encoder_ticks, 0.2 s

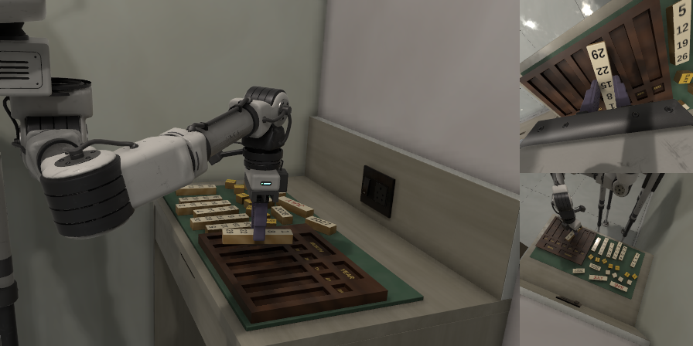R joints 90 92 -76 127 100 -100 -128, 571 -166 77, 0 1 -100, 24 97 0, 24. Torso joints 521. Camera 240 -971 437, 36 89 -28, 93 -36 5
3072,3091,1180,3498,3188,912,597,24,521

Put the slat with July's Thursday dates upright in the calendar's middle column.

3108,3122,1150,3478,3188,955,404,15,520
